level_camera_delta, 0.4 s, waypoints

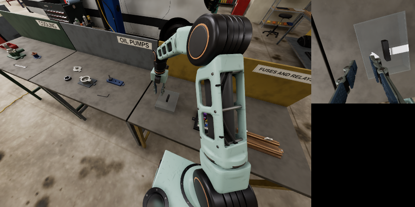R 25 568 511, 0 100 -1, 95 -1 -32, 37. Base. Camera 676, 0 81 58, 100 0 0

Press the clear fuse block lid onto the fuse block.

R507500499500501500500 B500500500
